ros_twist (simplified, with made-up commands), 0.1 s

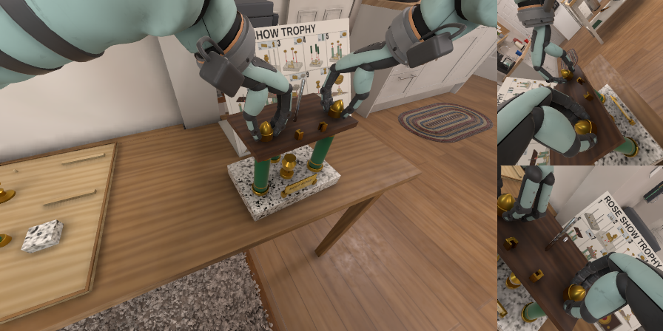R 620 -162 192, -1 -1 -100, 83 56 -1, 18, tips 12 24 104, 20 54 105, 5 54 105. L 553 -27 193, 0 1 -100, -56 83 1, 17, tips 14 -24 104, 20 -54 105, 4 -55 104. Base. Head 0 21. Camera 318 -1 369, 68 0 -74, 0 -100 0

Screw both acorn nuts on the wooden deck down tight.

right_twist: {linear: {x: -0.001, y: -0.001, z: 0.005}, angular: {x: 0.02, y: 0.02, z: -1.93}}
right_gripper: {position: 0.002}
right_thumb: {thumb_x: 0.003, thumb_y: -0.024, thumb_z: 0.015}
right_index: {index_x: -0.002, index_y: 0.014, index_z: 0.008}
right_middle: {middle_x: 0.000, middle_y: 0.000, middle_z: 0.000}
left_twist: {linear: {x: 0.007, y: -0.004, z: -0.001}, angular: {x: -0.09, y: -0.02, z: -1.96}}
left_gripper: {position: 0.003}
left_thumb: {thumb_x: -0.004, thumb_y: 0.022, thumb_z: 0.027}
left_index: {index_x: 0.000, index_y: 0.000, index_z: 0.000}
left_middle: {middle_x: -0.002, middle_y: -0.018, middle_z: 0.009}
cmd_vel: {linear: {x: 0.000, y: 0.000}, angular: {z: 0.00}}
head: {pan: 0.00, tilt: 0.00}
